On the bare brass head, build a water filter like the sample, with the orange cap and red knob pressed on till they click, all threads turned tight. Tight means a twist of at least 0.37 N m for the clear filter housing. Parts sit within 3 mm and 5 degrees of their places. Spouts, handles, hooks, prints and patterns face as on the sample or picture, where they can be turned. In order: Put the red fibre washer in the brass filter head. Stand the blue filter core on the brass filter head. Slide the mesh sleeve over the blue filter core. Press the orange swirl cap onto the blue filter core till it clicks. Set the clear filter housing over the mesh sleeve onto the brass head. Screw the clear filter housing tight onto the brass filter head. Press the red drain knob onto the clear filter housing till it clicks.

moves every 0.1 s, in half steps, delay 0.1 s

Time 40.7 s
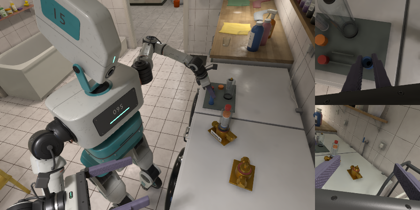C543 R475619308590517540542480412128e398681291 L567701475545589500501500400021e474626514

L502454497500502500500
L511444483500514500500
L526444465500526500500e526500498
L547452445500530500500e558500493
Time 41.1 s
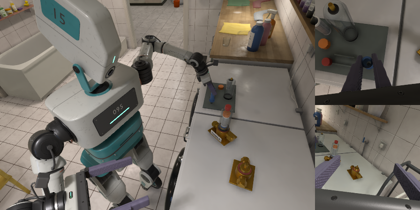C543 R475619308590516539542480412128e398681291 L569691473545589497493500400021e475625513

L561460428500528500500e585500485
L566470417500524500500e598498477
L567474412501520498500e597496471
L562480412501518498500
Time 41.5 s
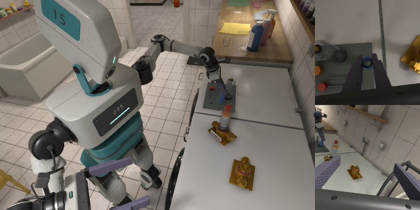C543 R475619308590517539542480412128e399681291 L582683456543590488474500404021e495624509

L561482411499516497500
L554486406498516499500
L547486402498516499500
L540486399500514500500
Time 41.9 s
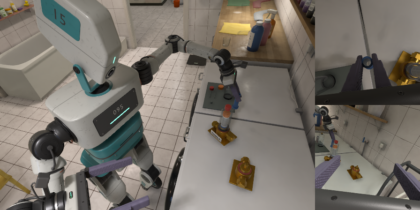C543 R475619308590517539542480412128e399681290 L594680436541589483462500408021e514623499

L532488396501514498500
L520490393499512497500
L508492392498512499500
L495492393498512499500e547490438
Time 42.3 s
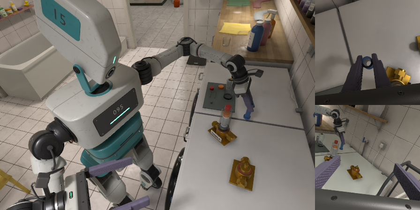C543 R475619308590517539542480412128e399681290 L600677413540589479453500412021e528622485

L486494392500512500500e541484439
L476492392500512500500e539490439
L467492395500514500500e533494440
L460496398498514499500
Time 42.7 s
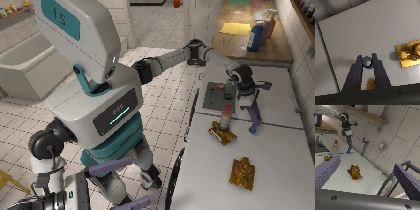C543 R475619308590517539542480412128e399681291 L596676389538589475445500417021e537619471

L457496399498516499500
L452496400500518500500
L448496402500518500500
L448500409499522502500
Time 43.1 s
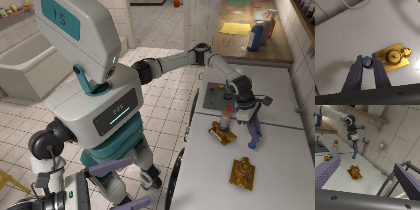C543 R475619308590517539542480412128e399681291 L586675367535589471435501424021e543619457

L454504421499526502500e511494452
L470506448497524501500
L485504475498518499500
hold
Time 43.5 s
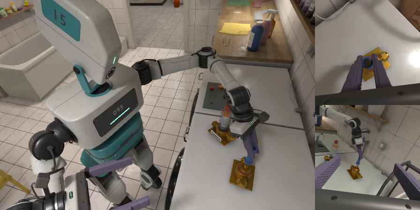C543 R475619308590517539542480412128e399681290 L578676353529589465423500436021e544618450

hold
L500500500
hold
L500502500
L500508500
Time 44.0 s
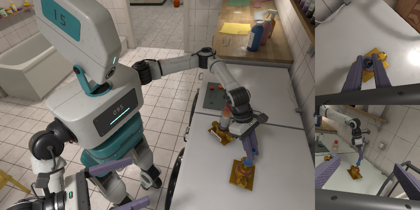C543 R475619308590517539542480412128e399681290 L578676353528589464422500438021e544618450

L500514500
L500518500
L500518500
L500518500
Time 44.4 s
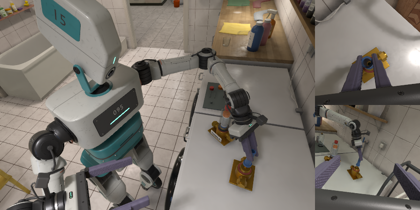C543 R475619308590517540542480412128e399681290 L578679353528589465422500438021e544620450

L500516500
L500512500
hold
hold
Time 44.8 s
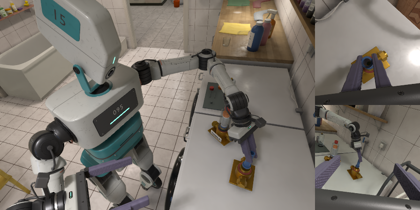C543 R475619308590516539542480412128e399681290 L578682353528589464422500438021e544621450

hold
L500514500
L500526500
L500528500
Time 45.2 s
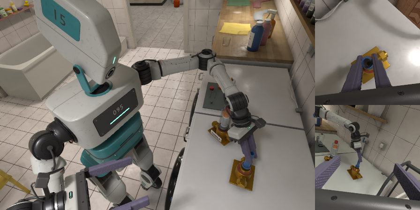C543 R475619308590516540542480412128e399681290 L578683353528589464422500438021e544621450

L500524500
L500518500
hold
hold
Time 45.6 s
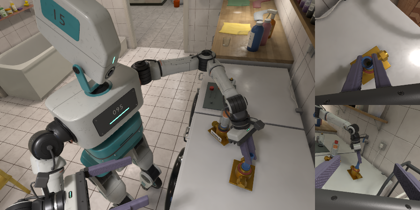C543 R474619308590516539542480412128e399681290 L578685353529589464422500438021e544622450

L500510500
L500502500502502501518
L500500500
hold
hold
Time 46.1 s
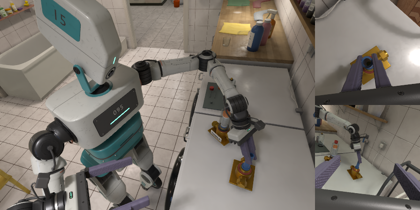C543 R475619308590516539542480412128e399681290 L578685352528589464421500438032e544622450

hold
hold
L500496500
L500478500500498500500
L502456501500494500500
